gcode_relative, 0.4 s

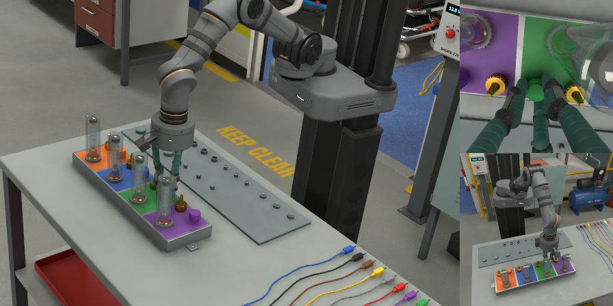R 595 219 54, 1 0 -100, 85 -52 1, 24. Base. Camera 1232 1496 990, -46 -74 -50, -87 48 9

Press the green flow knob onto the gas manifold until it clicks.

G91 G1 X0.1 Y0.0 Z17.4 A0.0 B0.0 C0.0 S16.6
